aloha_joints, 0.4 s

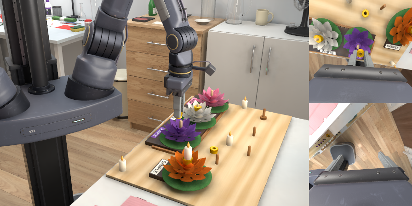R joints 9 8 -10 96 -19 70 -14, 394 -392 283, 0 0 -100, 0 -100 0, 110. L joints -10 17 -37 126 -14 32 25, 321 333 123, 0 -1 -100, 63 -77 0, 21. Torso joints 511. Base. Camera 1106 -193 585, -79 44 -42, 49 87 0
[-0.174, 0.302, -0.652, 2.201, -0.244, 0.562, 0.442, 0.19, 0.158, 0.146, -0.180, 1.674, -0.323, 1.224, -0.239, 1.00, 0.511, 0.000, 0.000, 0.000]

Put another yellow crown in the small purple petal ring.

[-0.118, 0.328, -0.644, 2.191, -0.226, 0.535, 0.387, 0.15, 0.157, 0.146, -0.180, 1.675, -0.324, 1.223, -0.238, 1.00, 0.511, 0.000, 0.000, 0.000]
